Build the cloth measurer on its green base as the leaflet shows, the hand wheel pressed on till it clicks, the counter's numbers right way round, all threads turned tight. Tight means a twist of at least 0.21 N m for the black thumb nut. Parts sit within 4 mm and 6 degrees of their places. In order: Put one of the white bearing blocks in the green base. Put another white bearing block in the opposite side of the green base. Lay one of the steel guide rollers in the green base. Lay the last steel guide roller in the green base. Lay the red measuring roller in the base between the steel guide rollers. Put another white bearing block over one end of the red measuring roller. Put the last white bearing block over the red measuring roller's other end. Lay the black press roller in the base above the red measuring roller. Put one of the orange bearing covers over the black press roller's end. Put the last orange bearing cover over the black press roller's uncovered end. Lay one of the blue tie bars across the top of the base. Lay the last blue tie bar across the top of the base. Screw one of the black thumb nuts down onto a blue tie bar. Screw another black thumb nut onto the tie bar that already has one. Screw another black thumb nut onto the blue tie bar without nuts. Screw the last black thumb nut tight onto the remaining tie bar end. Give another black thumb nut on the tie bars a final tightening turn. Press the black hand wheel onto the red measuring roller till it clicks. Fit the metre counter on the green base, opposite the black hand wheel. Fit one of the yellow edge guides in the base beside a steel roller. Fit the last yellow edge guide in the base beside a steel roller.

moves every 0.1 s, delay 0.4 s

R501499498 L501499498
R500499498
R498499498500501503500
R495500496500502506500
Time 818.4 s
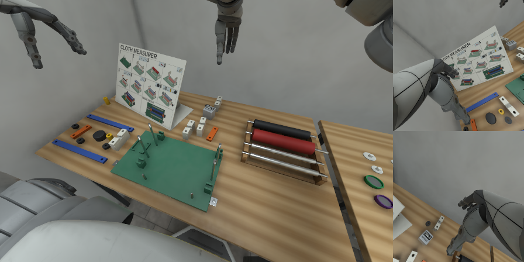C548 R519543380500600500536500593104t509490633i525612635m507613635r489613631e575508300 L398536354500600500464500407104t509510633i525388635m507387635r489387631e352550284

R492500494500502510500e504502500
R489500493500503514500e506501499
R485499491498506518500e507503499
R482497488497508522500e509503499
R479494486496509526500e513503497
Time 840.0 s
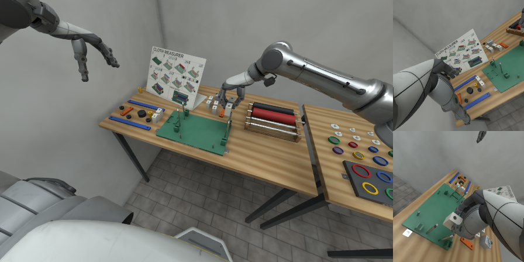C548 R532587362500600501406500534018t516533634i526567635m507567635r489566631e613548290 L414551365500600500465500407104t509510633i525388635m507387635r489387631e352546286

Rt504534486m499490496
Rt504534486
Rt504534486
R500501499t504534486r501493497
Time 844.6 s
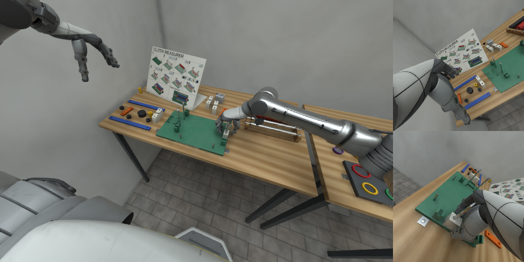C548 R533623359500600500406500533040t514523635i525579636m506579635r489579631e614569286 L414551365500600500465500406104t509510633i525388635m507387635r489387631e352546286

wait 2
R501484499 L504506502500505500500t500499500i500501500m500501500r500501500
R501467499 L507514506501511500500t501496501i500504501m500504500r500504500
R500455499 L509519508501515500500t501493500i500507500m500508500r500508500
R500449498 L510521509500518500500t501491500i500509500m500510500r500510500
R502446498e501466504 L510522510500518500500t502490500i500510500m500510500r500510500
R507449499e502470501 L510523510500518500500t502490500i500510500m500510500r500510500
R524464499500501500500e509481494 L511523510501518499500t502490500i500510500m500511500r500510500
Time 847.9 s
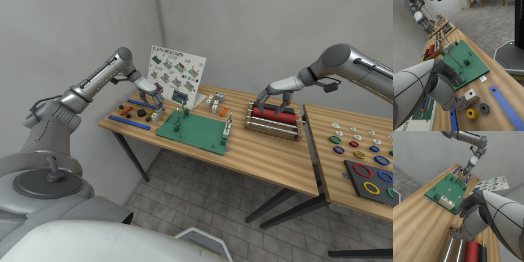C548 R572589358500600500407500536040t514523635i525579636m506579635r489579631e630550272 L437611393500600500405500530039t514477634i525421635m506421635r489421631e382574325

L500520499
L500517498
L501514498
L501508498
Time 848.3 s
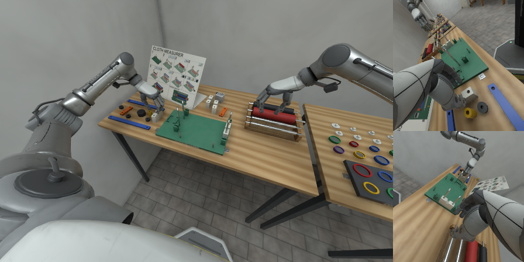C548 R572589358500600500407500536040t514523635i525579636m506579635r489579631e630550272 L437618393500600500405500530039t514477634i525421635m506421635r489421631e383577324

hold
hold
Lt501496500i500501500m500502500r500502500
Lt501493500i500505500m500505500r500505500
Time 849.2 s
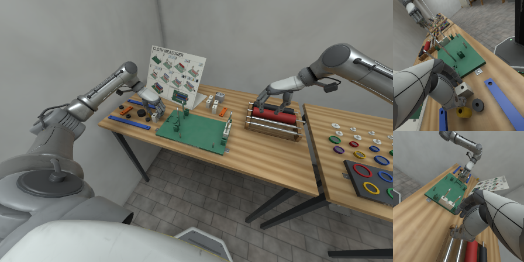C548 R572589358500600500407500536040t514523635i525579636m506579635r489579631e630550272 L437624393500600500405500530031t515472634i525424635m506424636r489424631e383580323

Lt500499500i500501500m500501500r500505500
Lt501486496i499506498m500503498r500502499
Lt503472489i498513495m500507496r500504499
Lt504463484i497519493m500510496r500505498
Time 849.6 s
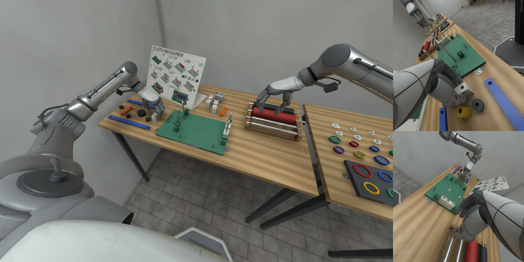C548 R572589358500600500407500536040t514523635i525579636m506579635r489579631e630550272 L437624393500600500405500530022t515468635i525430635m506430636r489430631e383580324

Lt504466484
Lt504466485i498520493m499511496
Lt504467485
Lt503467485i499521492
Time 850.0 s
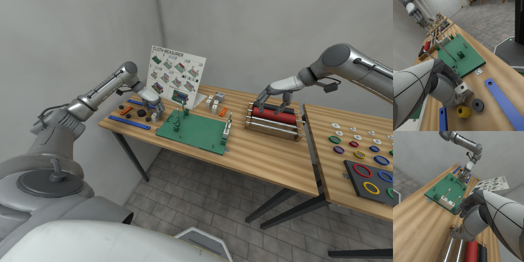C548 R572589358500600500407500536040t514523635i525579636m506579635r489579631e630550272 L437624393500600500405500530019t516465634i525431635m507431635r489432631e383580323

L501496499t503467485
L504483498t503467485
L509469495500501500500t503466485i497520493
L521462491500503499500t503466485
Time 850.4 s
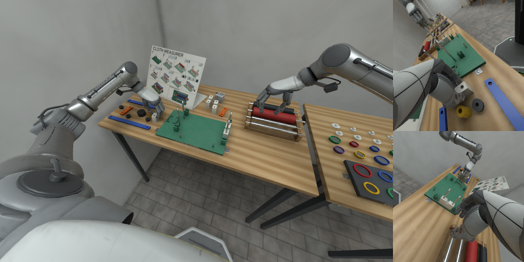C548 R572589358500600500407500536040t514523635i525579636m506579635r489579631e630550272 L437624393500600500405500530018t516465634i524430635m506431635r489432631e383580323

L532461487500503499500t503466485
L537462486500503499500t503466485
L538463486500504499500t503466485
L538463485500504499500t503466485
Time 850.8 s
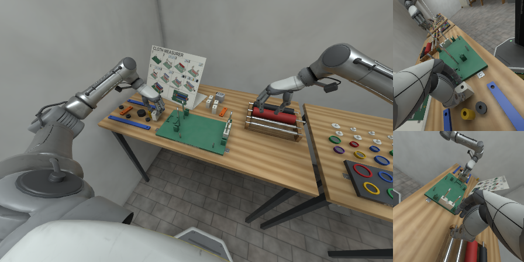C548 R572589358500600500407500536040t514523635i525579636m506579635r489579631e630550272 L440616392500600500405500531018t516465634i525431635m506431635r489432631e383576325

L537463485499504499500t503466485
L536463485499504499500t503466485
L534467487500503499500t503466485
L525480489500502500500t503466485
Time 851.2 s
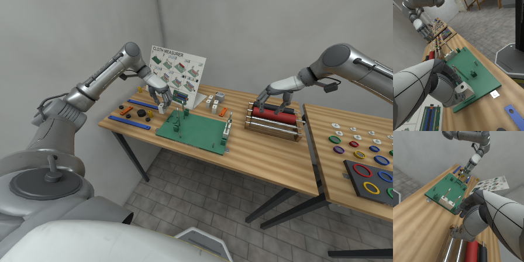C548 R572589358500600500407500536040t514523635i525579636m506579635r489579631e630550272 L456600387501600501407501536018t516465634i525431635m506431635r489432631e388572330

L515494493500502500500t503466485
L506500496500501499500t503466485
L501500498t503466485
L500499499t502466485
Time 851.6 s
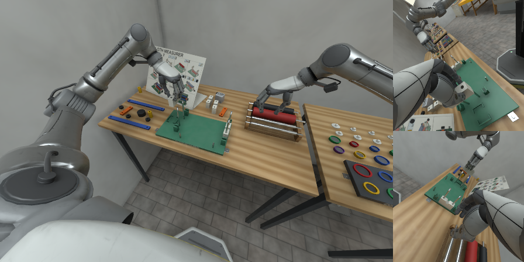C548 R572589358500600500407500536040t514523635i525579636m506579635r489579631e630550272 L471586381501600500409501541018t516465634i525431635m506431635r489432631e395568336

Lt502466485
Lt502466485m500510496
L500501499500499500500t502466485
L499503499t502466485e499500499
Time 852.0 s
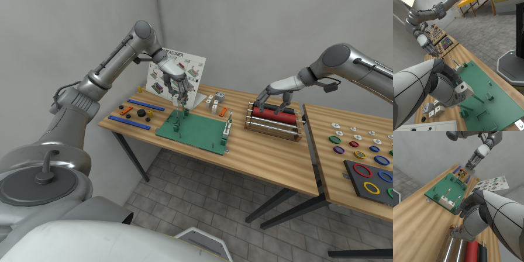C548 R572589358500600500407500536040t514523635i525579636m506579635r489579631e630550272 L473586380502600500409502542018t516465634i525431635m506431635r489432631e396569336

L498504499501498500500t502467485
L499504499t502467485
L500505499t502467485
L501505499t502467485r500506498
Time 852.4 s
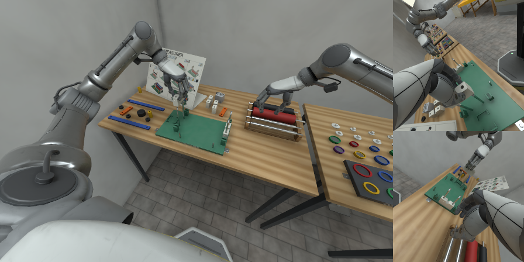C548 R572589358500600500407500536040t514523635i525579636m506579635r489579631e630550272 L473587380502600500409502541018t516465634i525431635m506431635r489432631e395569336

L501505499t502467485
L500504498t502467485
L500504498t502467485i497520492
L500504499t502467485
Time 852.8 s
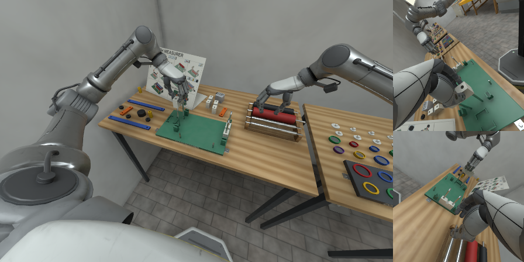C548 R572590358500600500407500536040t514523635i525579636m506579635r489579631e630550272 L473589381502600500408502540018t516465634i525431635m506431635r489432631e395570335

L500504499t502467485
L500504499t502467485
L500505498t501467485
L500504498t501467485
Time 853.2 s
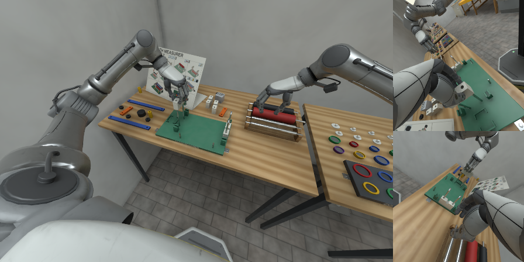C548 R572590358500600500407500536040t514523635i525579636m506579635r489579631e630550272 L473592380502600500408502540018t516465634i524431635m506431635r489432631e394572335

L500502499t501467485
Lt501467485r500505498
L500500499t501467485
Lt501467485
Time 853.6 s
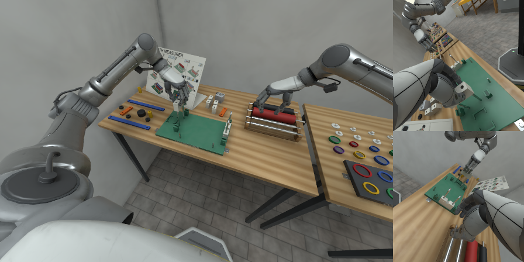C548 R572590358500600500407500536040t514523635i525579636m506579635r489579631e630550272 L473594380502600500408502540018t516465634i524431635m506431635r489432631e394573334

L500501499t501467485r500504499
L500510499t501467486
L500521499t501467486
L500528499t501467486r500505498
L499532499t501467486
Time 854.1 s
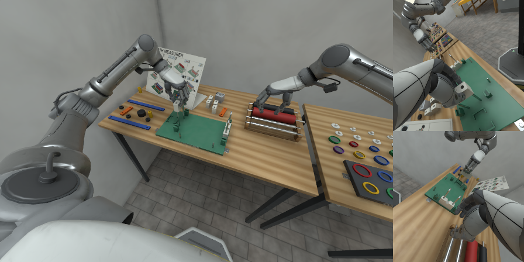C548 R572590358500600500407500536040t514523635i525579636m506579635r489579631e630550272 L473595381502600501408502540018t516465634i524431635m506431635r489432631e394573334

L499534498t500467486
L499534499t500467486
L499529499t500467486
L500522499t500473489i499516494m500508497r500504499
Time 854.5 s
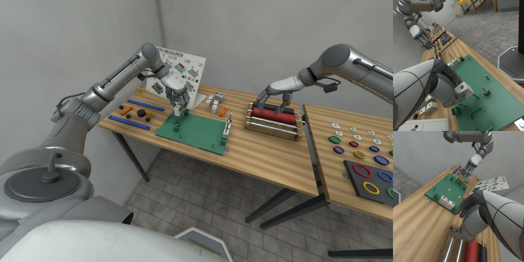C548 R572590358500600500407500536040t514523635i525579636m506579635r489579631e630550272 L473605381502600500408502540018t516465634i524431635m506431635r489432631e394579332

L500512499t500489497i500506498m500503499r500501500
L499503499t500501500i499500500m500499500r500499500
Li499500500
Lt500501500i499500500
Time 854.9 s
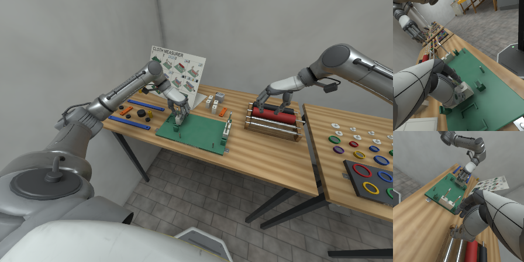C548 R572590358500600500407500536040t514523635i525579636m506579635r489579631e630550272 L473619380502600500408502540018t516465634i524431635m506431635r488432631e394585330

Li500500499m500500499r500499500
Lt500502500i500498500m500498500r500498500
Lt499508500i500494500m500494500r500493500
Lt498510500i501490500m500490500r500491500
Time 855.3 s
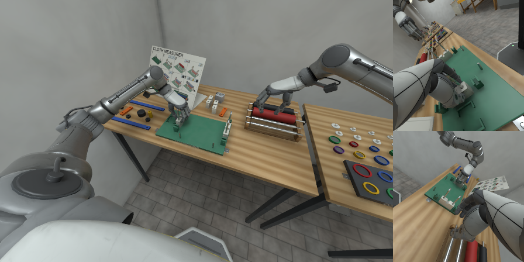C548 R572590358500600500407500536040t514523635i525579636m506579635r489579631e630550272 L473621380502600500408502540022t516467634i524429635m506429635r488430631e394586329

Li501493500m500494500r500494500
Li501498500m500498500
Lt500501500i500502500m500501500
hold
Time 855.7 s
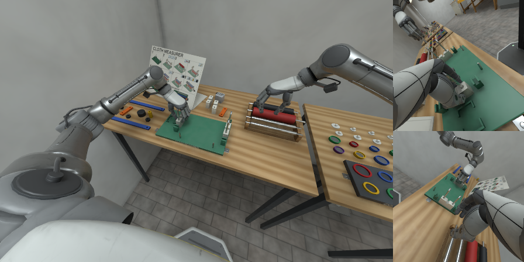C548 R572590358500600500407500536040t514523635i525579636m506579635r489579631e630550272 L473621381502600500408501540031t515472634i524424635m506425635r488425631e394586329

hold
hold
hold
hold
hold
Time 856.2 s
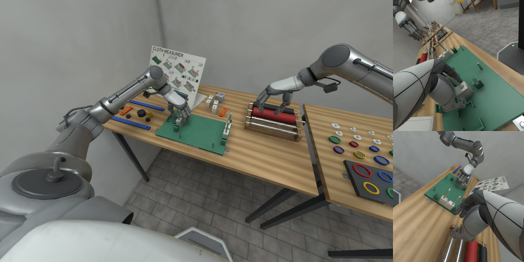C548 R572590358500600500407500536040t514523635i525579636m506579635r489579631e630550272 L473621381502600500408501540040t514477634i525421635m506421635r488421631e394586329

R503501500502505501500t501504500i500496500m500498501r500497500 L500484499
R506503501503511502500t501506499i500498499m501500500r500496500 L500468499
R508505500504514502500t502518496i499492498m500496499 L500456498
R509506501505516502500t500501500i500498500m500497500 L500451498
R509507501505517502500t500505499i500497500m500498500 L500448499
R508506502505517503500t499492502i501502501 L500450503499499500500
R508506502505517503500 L497463517499493500500
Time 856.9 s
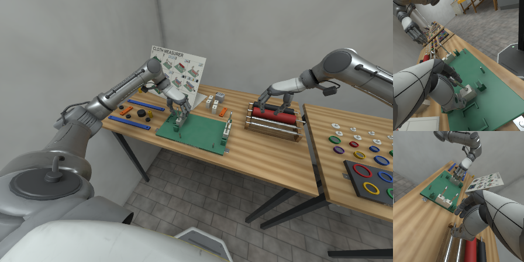C548 R574591359499600504412497548029t515531633i524575635m507577635r489576631e633551268 L473609380502600501408502540040t514477634i525421635m506421635r488421631e393581331

R509506502505517502500 L494478533499488501500
R508507502505517502500 L492492543500485501500
R508507502505517502500 L491500547500483501500
R507507501505517502500 L490503548500482501500
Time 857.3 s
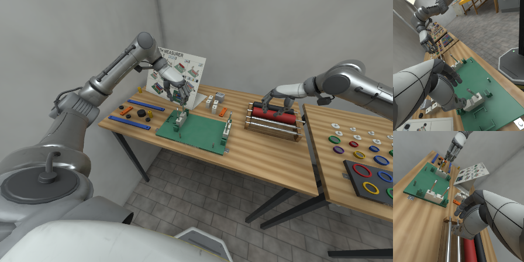C548 R578594361497599512428490569030t515529634i525574635m507575635r489575631e637554261 L472589384502600500407502536040t514477634i525421635m506421635r488421631e395571336

R507506501505517502500 L491503548501482501500
R508506502505517502500e500518495 L491503546502482501500
R507506502505516502500 L492503543502483501500
R507506502505517502500 L493502534501487501500
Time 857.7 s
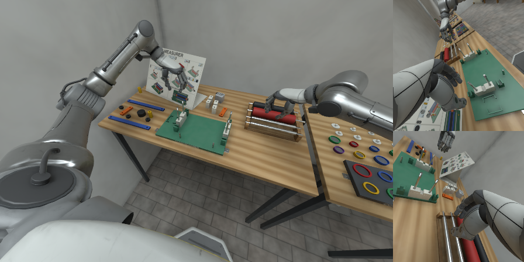C548 R581597362498598519449483584032t515527635i525574635m507575635r489575631e640559255 L468588404501600498401501512040t514477634i525421635m506421635r488421631e402566340

R508507502505517502500 L495502524501491501500
R508507502505517502500 L497501512502495501500
R507506502505517502500
R507506501505517501500
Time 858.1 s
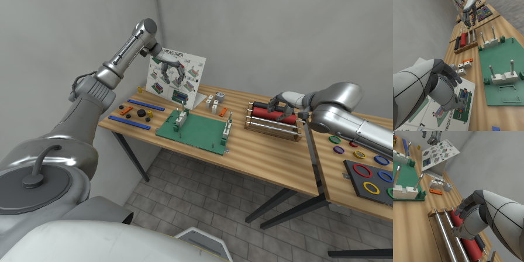C548 R584600364501597526472475593032t515527635i525574635m507575635r489575631e639568253 L465589423500600498401500489040t514477634i525421635m506421635r488421631e412562345

R507507502505517501500
R508507503505517502500
R508506503505517502500
R507506502504517501500
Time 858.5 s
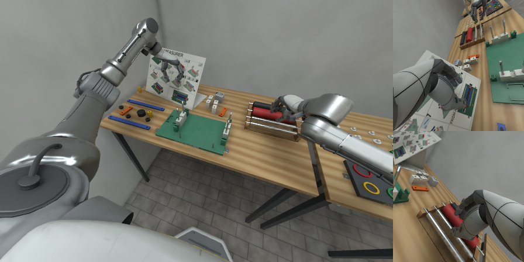C548 R588603366505594532498468595032t515527635i525574635m507575635r489575631e636579253 L464589426500600499401500484040t514477634i525421635m506421635r488421631e413561346

R506507502504516501500e487516509
R504512501503511501500
R502515500502505500500
R502510499
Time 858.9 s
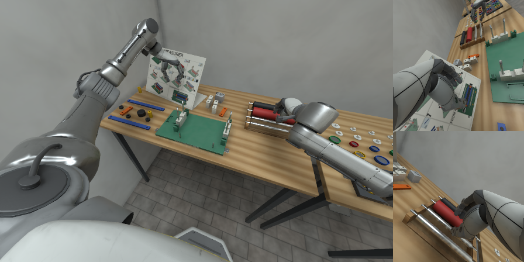C548 R592606367511592537523462589032t515527635i525574635m507575635r489575631e631589255 L464589426500600500401499484040t514477634i525421635m506421635r488421631e413561345

R501503499
hold
hold
hold
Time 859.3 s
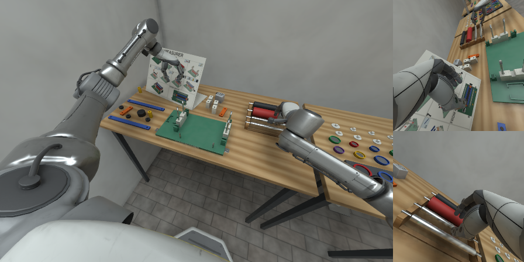C548 R593611368514591539533459585032t515527635i525574635m507575635r489575631e628594255 L464590426500600500401500484040t514477634i525421635m506421635r488421631e413561345

hold
R499509498
R499520498499499500500
R499523498499498500500
R500522499
R500518499e497508497
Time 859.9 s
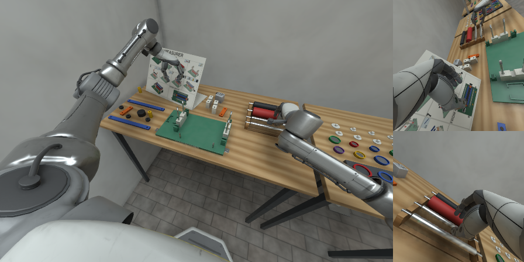C548 R593611368514591539532459585032t515527635i525574635m507575635r489575631e628595255 L464590426500600500401500484040t514477634i525421635m506421635r488421631e413561345

R501515498e498505498
R500508498
hold
hold
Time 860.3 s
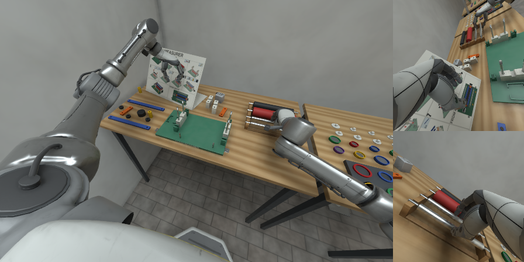C548 R593622368514592538531460586032t515527635i525574635m507575635r489575631e626599253 L464590426500600500401500484040t514477634i525421635m506421635r488421631e413561345

Rt501504499i500498500m500499500r500499500
Rt501507500i500495500m500496500r500495500
Rt501506500
Ri500495500m500496500r500495500
Rt500499500i500495500m500496500r500495500
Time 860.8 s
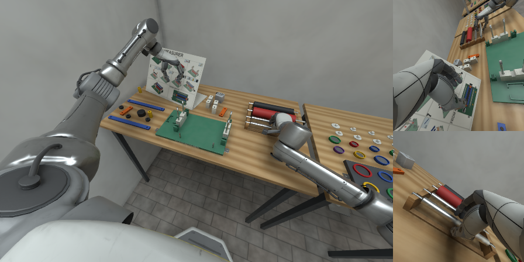C548 R593625368514592538531460586031t515527635i525574635m507575635r489575631e626600252 L464590426500600500401500484040t514477634i525421635m506421635r488421631e413561345

Rt500499500i500495500m500496500r500495500
Ri500495500m500496500r500495500
Ri500495500m500496500r500495500
Ri499500500m500496501r500495500
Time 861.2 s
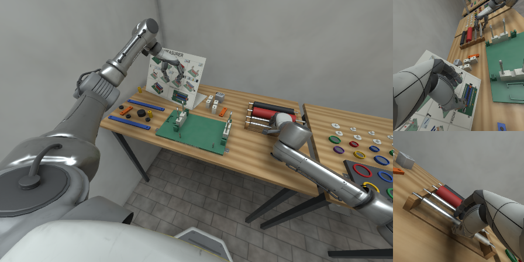C548 R593625368514592538531460586020t516533635i525568635m506571635r489570631e626600252 L464590426500600500401500484040t514477634i525421635m506421635r488421631e413561345

Rm500496500r500495500
Rm500495500r500500499
Rm500494500r500501500
Rt501507498i500496499m500499499r500499499
